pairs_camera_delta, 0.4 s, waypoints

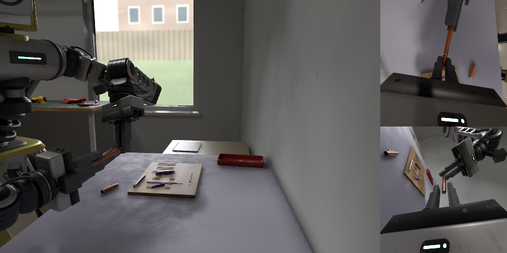R -209 79 629, 51 -25 82, -5 -96 -27, 19. L -166 54 701, 9 97 -22, -80 20 56, 8. Base. Camera 334, 0 -98 -19

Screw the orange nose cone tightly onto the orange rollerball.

R: position x=+0 y=+0 z=+1 rotation rx=-25.3 ry=+12.9 rz=-41.1 | L: position x=+0 y=+0 z=-1 grip=-8 | base forward=+0 left=+0 turn_left=+0.0
